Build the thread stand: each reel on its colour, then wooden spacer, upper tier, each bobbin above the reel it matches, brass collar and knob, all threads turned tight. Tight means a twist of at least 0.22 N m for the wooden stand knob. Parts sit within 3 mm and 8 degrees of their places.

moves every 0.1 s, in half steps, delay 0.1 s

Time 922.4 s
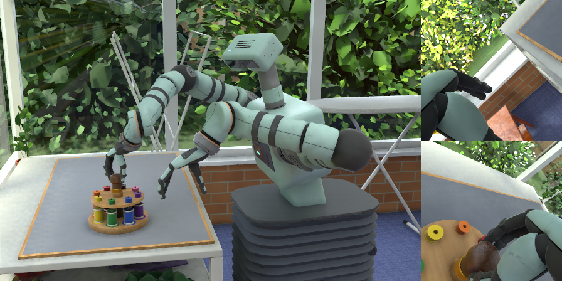C515 R433626604499600500424500564032t512516604i520561605m505561605e479560656 L487611534500600500597500525080t513510603i518411604m503410605e579578514

R501496503500494500500t500499500i500501500m500501500
Rt499499500i500501500m500501500
R501498503500496500500t499498500i500502500m500502500
R501498503500474500500t500498500i500502500m500502500
R501498503500446500500t500497500i500503500m500504500
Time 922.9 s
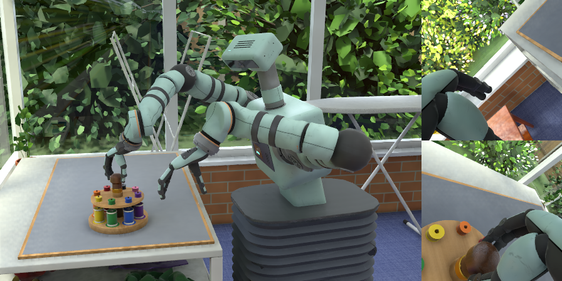C515 R433626604499600500421499561037t512513605i520563605m505563605e478559656 L487611534500600500597500525080t513510603i518411604m503410605e579578514

R501498503500422500500i500503500
R502496505499404497500t500499500
R503496503499398497500t501500500
R501498503498396499500t501501500
R501498503498396499500
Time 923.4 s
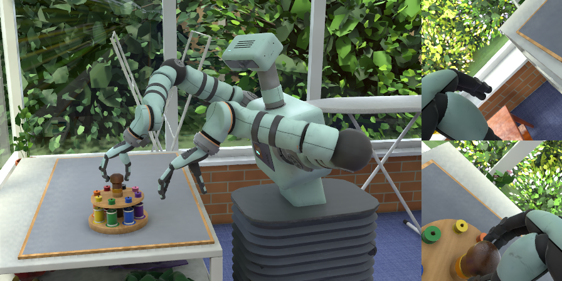C515 R433626604500600500400500490043t512511605i520566605m505566605e468558677 L487611534500600500597500525080t513510603i518411604m503410605e579578514

R501496503500396500500
R501498503500396500500
R499498504498396499500
R499498504499398497500
R499498502499400497500t500503500i500497500m500497500
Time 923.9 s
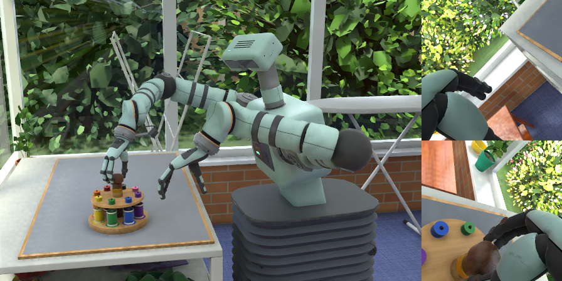C515 R433626604500600501455501411042t512512605i520566605m505567605e459574697 L487611534500600500597500525080t513510603i518411604m503410605e579578514

R502498501498414499500t500505500i500495500m500495500
R503498503498432499500i500494500m500495500
R503498503498462499500t500505500i500494500m500495500
R503498503500490500500t500504499i499497499m500498499
R502498507500514500500t501516497i499493499m500493498
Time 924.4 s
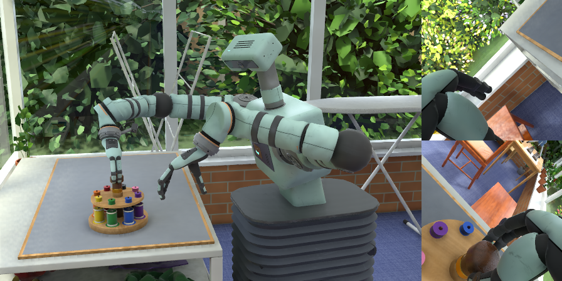C515 R433626604501600500523500403035t512515605i521562606m505562606e456588692 L487611534500600500597500525080t513510603i518411604m503410605e579578514

R501498509500530500500t502526493i498488497m500489496e501484522
R501498509500536500500t503528491i498485496m500486495e501474520
R500498506500538500500t504526492e502478518
R501498504500538500500t504525492m499485495
R502498505499536502500
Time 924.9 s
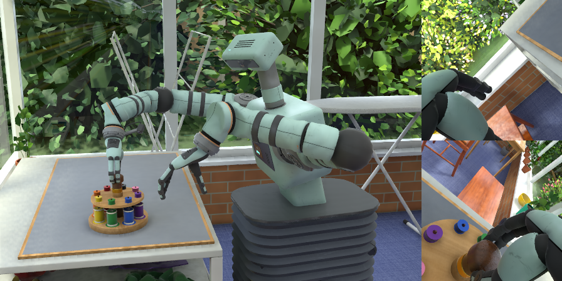C515 R433626604501600500498500400032t511518604i521562605m506563605e457583696 L487611534500600500597500525080t513510603i518411604m503410605e579578514

R502498505499536502500
R501496504500536500500
R501496504500522500500
R501498504500508500500
hold
